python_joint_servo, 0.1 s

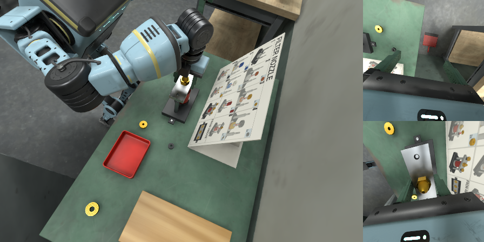R joints 146 26 -90 83 -73 100 -34, 562 -126 142, 0 0 -100, 100 5 0, 52. L joints 159 43 -95 99 -63 103 -122, 488 221 196, 0 0 -100, 0 100 0, 110. Torso joints 263. Base. Camera 674 -513 650, -10 43 -90, 90 43 10
right.servo_j([2.545, 0.448, -1.575, 1.452, -1.271, 1.753, -0.587])
right.gripper.move(0.052)
left.servo_j([2.772, 0.756, -1.655, 1.737, -1.100, 1.806, -2.121])
left.gripper.move(0.110)
torso.move(0.263)
base.move(0.000, 0.000, 0.000)

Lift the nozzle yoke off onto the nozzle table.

right.servo_j([2.605, 0.427, -1.538, 1.390, -1.233, 1.828, -0.607])
right.gripper.move(0.040)
left.servo_j([2.773, 0.758, -1.654, 1.740, -1.100, 1.805, -2.119])
